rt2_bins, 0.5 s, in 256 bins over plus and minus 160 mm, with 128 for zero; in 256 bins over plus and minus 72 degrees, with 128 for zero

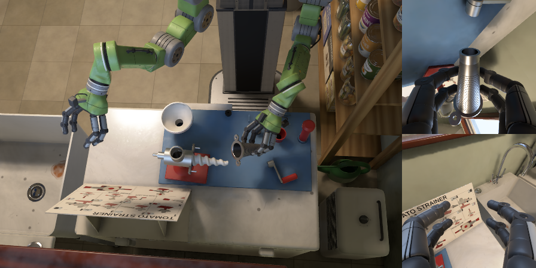R 573 -483 408, 71 -41 -57, -50 -87 0, 64, tips 18 -40 147, 18 40 146, -18 40 146, -18 -40 146. L 506 21 132, 71 -47 -53, 70 55 45, 26, tips 18 20 145, 18 -21 145, -18 -27 146, -18 26 146. Base. Camera 916 -2 1424, -33 -12 -94, -7 99 -10

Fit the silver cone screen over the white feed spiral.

0 128 128 128 128 128 128 125 128 128 128 128 128 128 128 128 128 128 128 128 157 130 130 169 113 109 233 128 128 128 128 128 128 128 128 128 128 128 128 128 128 128
